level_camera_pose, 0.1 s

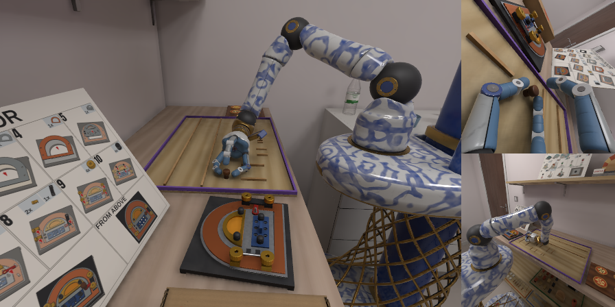R -7 313 575, -25 24 -94, -86 -50 10, 33, tips 0 -25 146, 21 12 146, -21 12 146. Base. Camera 348, 0 42 91, 100 -1 0
R498578394475524406414450510033t500500500i500500500m500500500 B500500500

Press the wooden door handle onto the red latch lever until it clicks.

R498578394475524406414450510035i500500501m499501500
